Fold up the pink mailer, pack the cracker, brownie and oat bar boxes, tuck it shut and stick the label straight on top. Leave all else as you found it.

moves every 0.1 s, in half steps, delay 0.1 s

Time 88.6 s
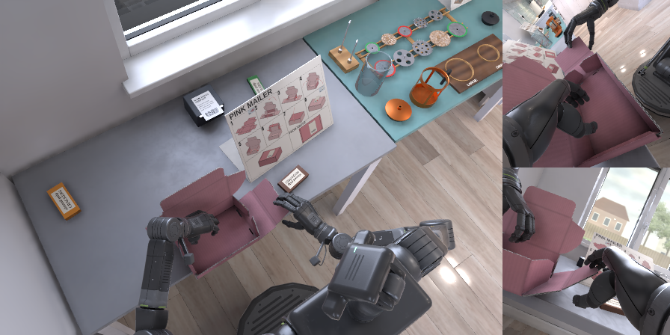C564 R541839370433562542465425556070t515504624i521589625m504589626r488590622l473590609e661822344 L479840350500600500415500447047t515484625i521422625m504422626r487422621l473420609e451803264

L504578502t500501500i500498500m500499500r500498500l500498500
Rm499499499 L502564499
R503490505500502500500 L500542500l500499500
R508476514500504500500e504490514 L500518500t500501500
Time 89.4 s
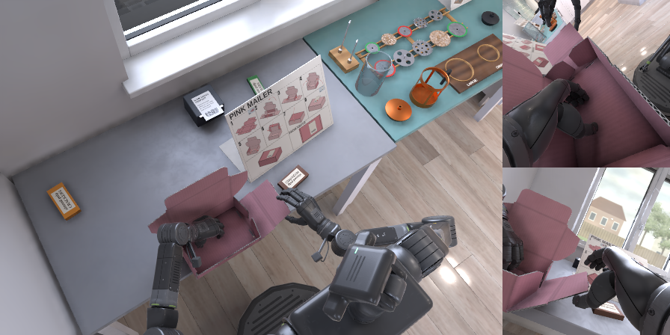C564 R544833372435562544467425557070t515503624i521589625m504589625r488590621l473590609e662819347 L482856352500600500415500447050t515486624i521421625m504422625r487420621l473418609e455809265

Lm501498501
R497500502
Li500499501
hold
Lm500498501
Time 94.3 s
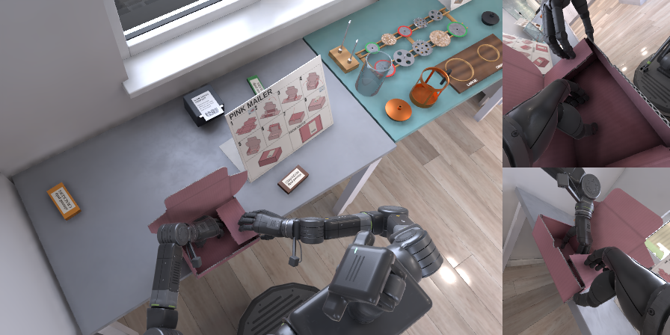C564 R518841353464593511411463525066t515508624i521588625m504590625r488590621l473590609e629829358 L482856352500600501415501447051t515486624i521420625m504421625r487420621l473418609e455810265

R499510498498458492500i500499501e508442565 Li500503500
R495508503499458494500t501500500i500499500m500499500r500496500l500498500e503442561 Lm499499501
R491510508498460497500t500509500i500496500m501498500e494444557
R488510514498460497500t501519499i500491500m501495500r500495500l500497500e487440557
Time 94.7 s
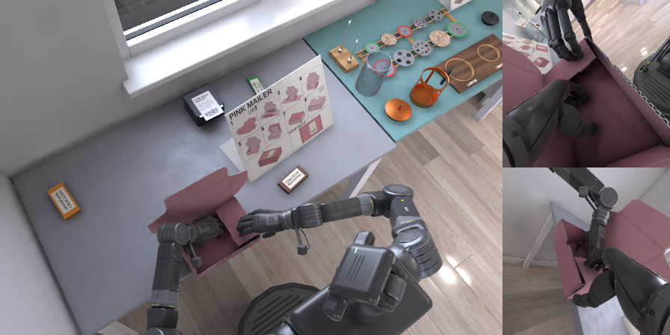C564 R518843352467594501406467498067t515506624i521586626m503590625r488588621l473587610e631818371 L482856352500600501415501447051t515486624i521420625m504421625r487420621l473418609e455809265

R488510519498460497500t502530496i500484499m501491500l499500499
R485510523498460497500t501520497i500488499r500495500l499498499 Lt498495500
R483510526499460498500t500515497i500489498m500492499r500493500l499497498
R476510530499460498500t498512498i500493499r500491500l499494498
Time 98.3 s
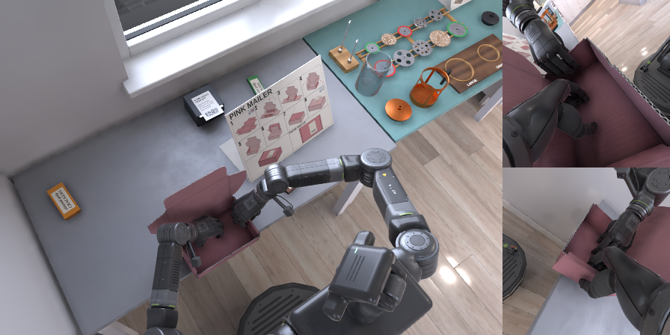C564 R513851366499600500415499447004t516539623i522557625m505558623r488559620l473561609e609794389 L482856352500600501415501447049t514484624i521422625m503419625r487420621l473418609e455809265

R498518501
R501522502 Lt502503501
R501526502t504531484i498483492l500499500
R501528502 Li500498500m501500500
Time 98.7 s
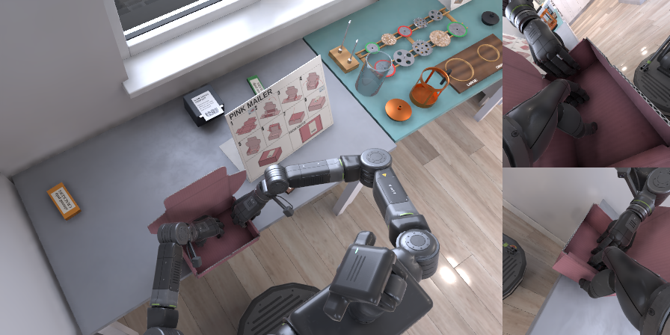C564 R513852366498600500415499447003t516539623i522557625m505558623r488559620l473560609e609794389 L482856352500600501415500447050t514485625i521421625m503420625r487420621l473418609e455809265

Lt503503500
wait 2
R498516501t501516494i500491497m500497499r500499500 Lm501501501
R498506501t500499500i500499500m500499500r500499500
R498504501i500501500m500501500r500501500l500501500 Lt504503501
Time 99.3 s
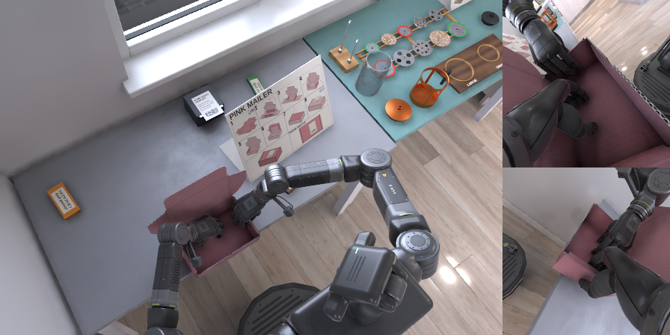C564 R513852366499600501415499447004t517538623i520557625m505558623r488559620l473560609e609794389 L482856352500600501415500447050t514485624i522420625m504420625r487420621l473418609e455809265

R498500501i500500499m500500499 Li499499501
R495472503499502498500t500501500i500500499m500501500 Lt503503501
R488440503500504500500r500501500l500501500 Li499500500m499501500
R479422501t499493500i500506501m500507501r500507500l500508500
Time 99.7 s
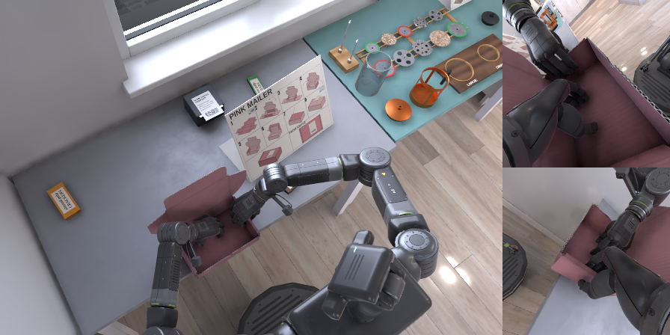C564 R512848367500600500415500448009t517535624i520559624m505559623r488560620l473561609e608794389 L482856352500600501415501447050t515485625i521420626m505420626r487420621l473418609e455809265

R475428494500502500500t499495500i500505501m500505501r500505501l500505500 Li499500500
R464446486t499490499i500510501m500510501r500510501l500509500e466472506 Lt503504500
R461472481t499486499i501512500m499513501r500512501l500512500 Li500501500
R474502488t499489500i501511500m499510500
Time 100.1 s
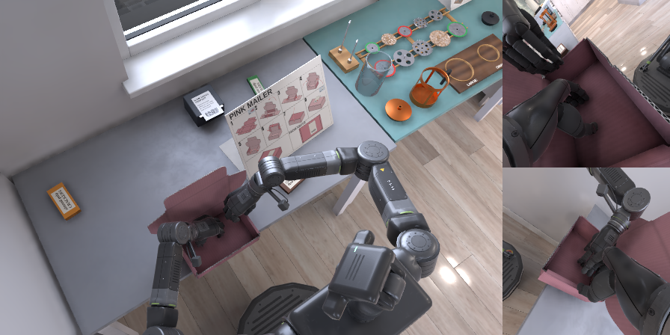C564 R507836365499600501414500449026t515526624i520566625m505568625r488569621l473569609e604787391 L482856352500600501415500448050t515486625i521420626m504421625r487420621l473418609e455809265

R490520494m499505500r500505500
R500530500t500499501m500501500
R500528500
Li500502500
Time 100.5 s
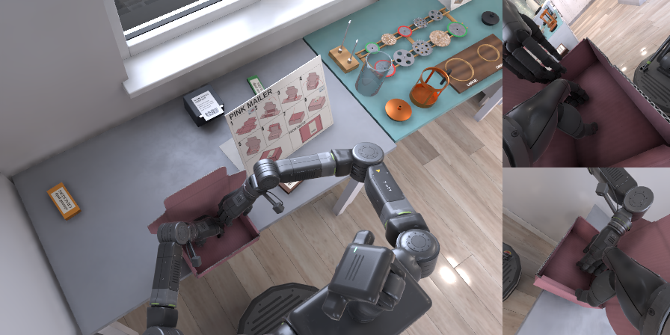C564 R504838364499600501414500449044t515516624i521575625m504576625r488576621l473578609e600788390 L482856352500600501415501447050t515486624i521420625m504421625r487420621l473418609e455809265

R503528501t500502501
Rt500503501
R503522501t500502501i500502500m500501500r500502500l500502500
R503500501
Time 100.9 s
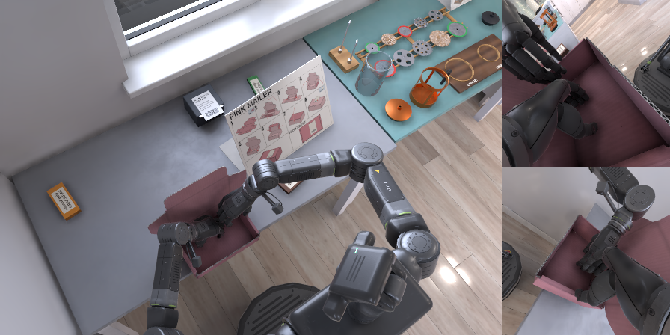C564 R504838364500600502414501449045t515516624i521575625m504576625r488576621l473578609e599788390 L482856352500600501415501447050t515486624i521420625m504421625r487420621l473418609e455809265

R502480499 Li500502500
R499476498m500501500 Lm499499501
R499482498t500499499 Li500503500
hold
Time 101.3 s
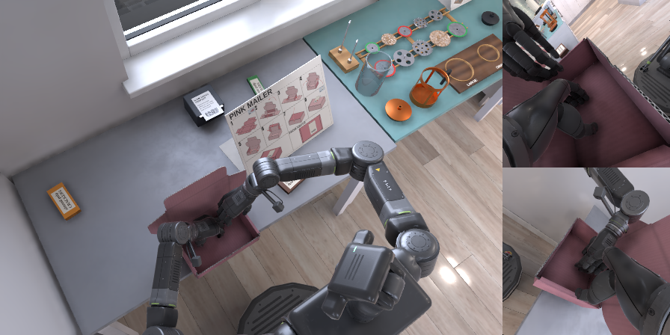C564 R504835364500600501414500449044t515518625i521577625m504577625r488578621l473580609e600787391 L482856352500600501415501447050t515486624i521420625m504421625r487420621l473418609e455810265

hold
Rt500499500
Lt503503501
hold
R499500498 Lm500498501
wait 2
R519490505491512496500t500503500i500499500r500498500l500498500 Lm500498500
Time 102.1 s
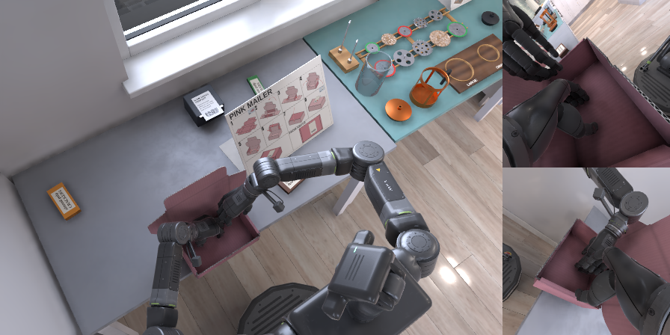C564 R504835364500600501414500449046t515516624i521577625m504577625r488578621l473580609e600787391 L482856352500600501415500447049t515486625i521421625m504421625r487420621l473418609e455809265

R538482513482526492500t501511499i500495500m500497500r500496500l500496500
R546480519477532493500t500504500i500496500m500496500
R546480522476532491500t501509499i500495500r500496500l500496500e555490507
R542480524476532491500t500499500i500499500r500498500e552488506
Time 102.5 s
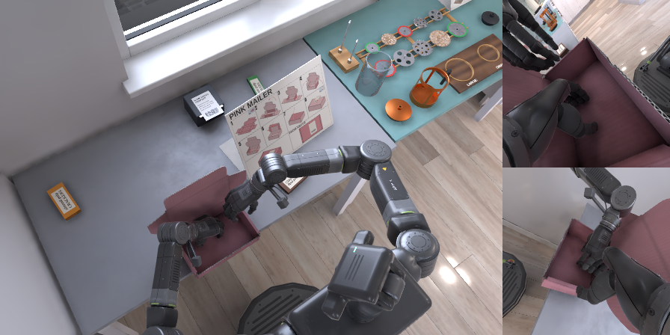C564 R510832365503600490408499462036t515523624i521573625m504575625r488575622l473576609e607786392 L482856352500600501415500447049t515485625i521421625m504420625r487420621l473418609e455809265

R536478525477532493500t500503500i500498500m500499500r500498500 Li500501500
R533480529476532495500t501514497i500491498m500495499
R531478533476530498500t499500501i500497500m500496500r500497500l500497500
R529478536474530499500t500503500i500497500m500498500
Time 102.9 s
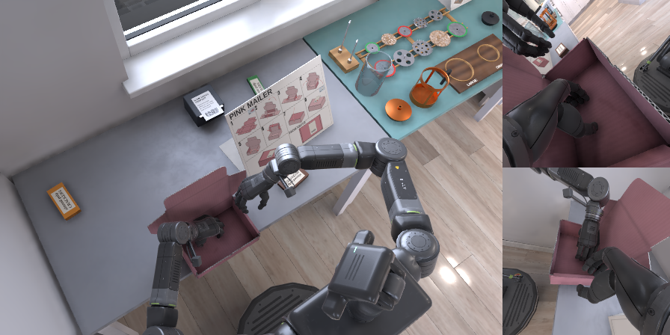C564 R518828370503596473401499483028t516528623i521569625m504572625r488572621l473574609e617785392 L482856352500600500415500447049t515485625i521422625m504420625r487420621l473418609e455809265

R526476540473530502500t499492502i500503501m500499501 Li501500500
R526476543473530502500 Lt502504500
R522476545473530502500t500498500i500499500m500498500r500498500l500498500 Li500499500
R518478545474530504500t500503500i500499500m500499500 Lm500499501
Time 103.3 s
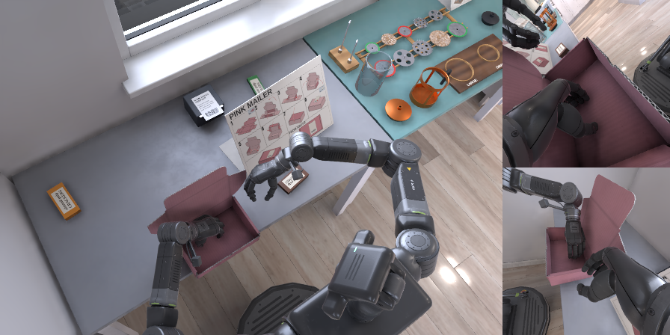C564 R524823377495590456400497505028t515526624i521568625m504569625r488570621l473571609e627785391 L482856352500600500415500447050t515485625i521422625m504420625r487420621l473418609e455809265

R514482543474530504500t501512497i500495499m500498499r500498500 Lt502504500
R508486542473530502500t500502500i500500501m500499500
R502490538473528502500t500508498i500496499m500497499
R493494535472522507500t499494502i500501501m500499501
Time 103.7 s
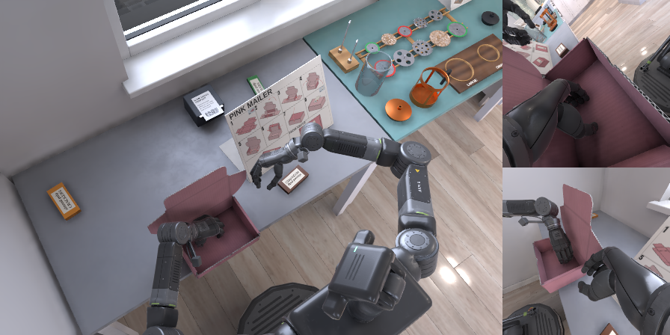C564 R526819386482580443404498527019t516533623i521565625m504568625r488568621l473570609e634785390 L482856352500600501415500447050t515486624i521422625m504420625r487420621l473418609e455809265

R485496530471516515500t500497501i500499500m500498500r500498500l500498500
R474500531467510519500t500498500m500500501e480532493
R462500534468506521500t500499500m500498500 Li500498501
R448502542474506518500m500499500 Lm501499501
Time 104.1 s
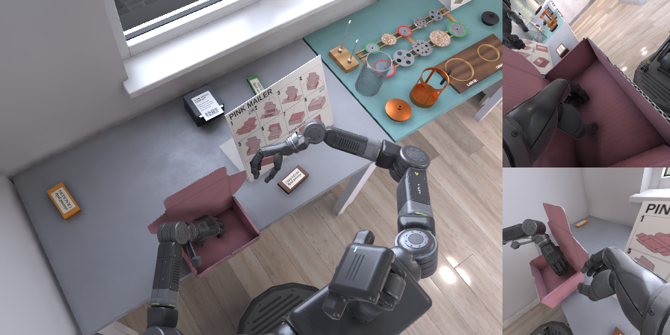C564 R524817392470567432408498538021t515530624i521565625m504566625r488566621l473569609e633790388 L482856352500600501415501447050t515486624i521422625m504420625r487420621l473418609e455809265

R434506546480504514500t500498501r500499500l500499500 Lt501504501
R417508528489502509500t500503499i500498499m500499499
R410508505t500501500i500499500m500499500 Li499497500
R436506494
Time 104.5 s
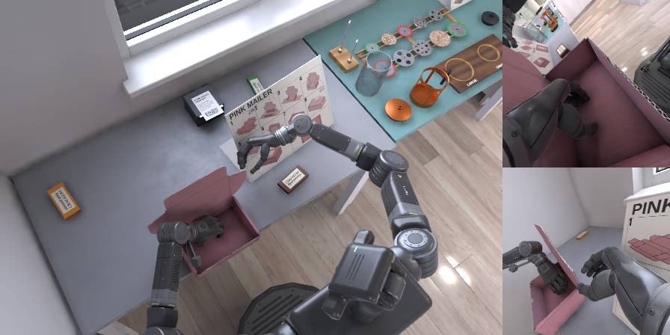C564 R513818400461550423409494542021t515529624i521565625m504565625r488565621l473567609e617796388 L482856352500600501415501447050t515486624i521422626m504420625r487420621l473418609e455809265

Rt501501501 Lt500502500m500499501
Li500495500
Rt503506499 Lt499496500i501499500m499499500
Rt504508499 Lt499489499i501502500m499501500
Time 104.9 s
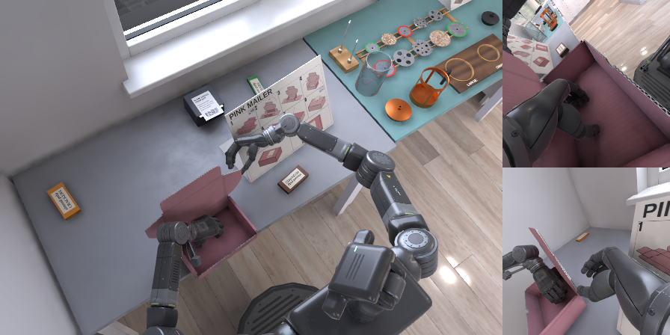C564 R503818400461549422409494541025t513524625i521564625m504564625r488565621l473567609e610797388 L481856352500600501415500447053t517491625i520423625m505423625r487420621l473418609e455809265

Rt504508498 Lt499483498i500506499m500502499
R498496497507502496500t504509498m500501500 Lt500480498i500507500m500503500
R507488503514506489500t505509498 Lt500484499i501506500m500502500
R505482509520508483500e521458520 Lt500491499i501503500m500499500
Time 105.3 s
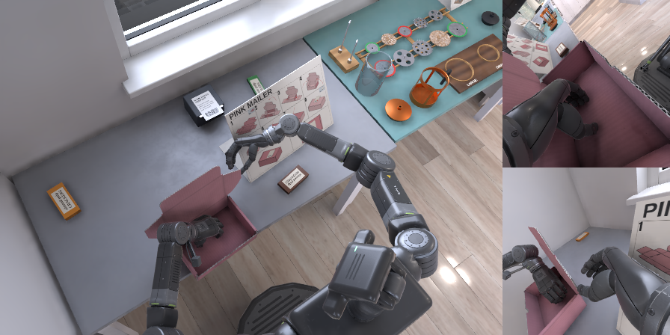C564 R503819401461551423409494542022t513527624i521564625m504564625r488565621l473567609e610796388 L481856352500600500415500447045t516484624i520424625m504424624r487420621l473418609e455809265

R494482510520506483500t504505499e507454519 Lt500498500i501501500m500498500
R481488504514504489500 Lt499501500i501500500m500497500
R474494492t498497501 Lt499503500i500499500
R481498479502504499500t497494501i500502500m500501500r500502500l499502500 Lt499504501
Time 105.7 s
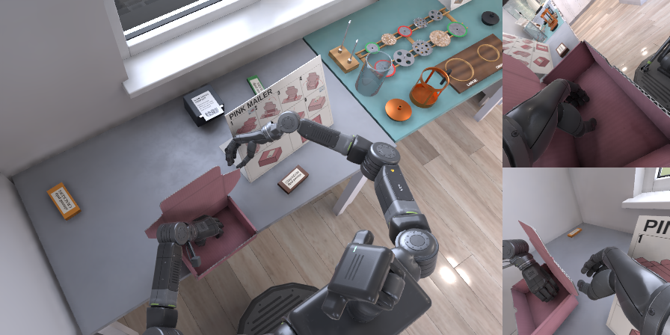C564 R502816402464563431411497545015t518534623i521564625m504565625r488565621l473567609e611789391 L481856352500600501415501447039t516478623i521424625m504423625r487420621l473418609e455810265

R493498469497506502500t498494501 Lt499505501i500499501
R508500470494508506500t499493500i500504500m500504500r500504500l500504500 Lm500498501
R511502472494510506500t500494500 Lt499506501i501498501
R508502479494512506500t500492500i500505500m500505500r500504500l500504500
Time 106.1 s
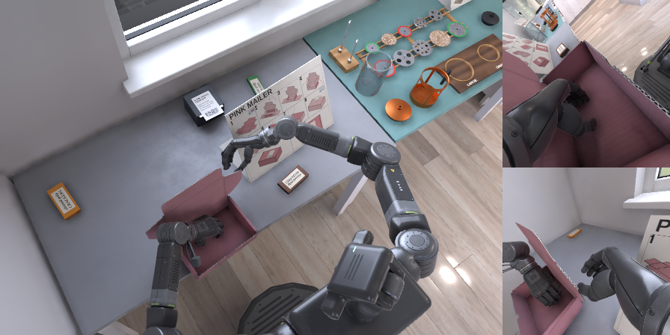C564 R500816398461562432412497548022t515529624i521566625m504566625r488567621l472569609e613790391 L482856352500600501415501447040t516478623i520424625m504422625r487420621l473418609e455810265

R504502479493510504500t500492501r500504500l500503500
R501502478494510506500t500491501i500505500m500505500r500505500l500505500 Lt499506501
R498502478494510506500t500491501i500504500
R497504476492510507500t501490500i500505500m500505500r500505500l500505500
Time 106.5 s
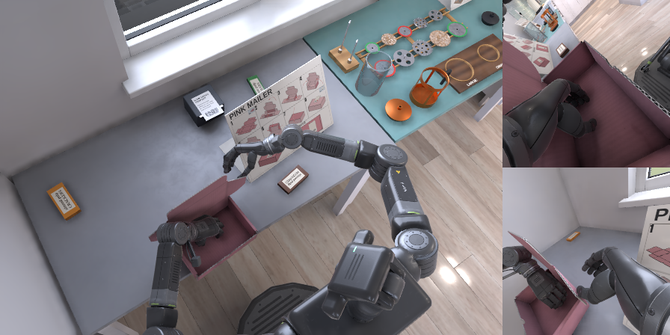C564 R501816394453557433416496555034t514522624i521571625m504572625r488572621l473574609e619791390 L482856352501600501415501447040t516479623i521425625m504422625r487420621l473418609e455810265

R493504472492510507500t502491500m500503500
R489504469492510507500
R486506464492508510500
R479508464490506511500t503498500
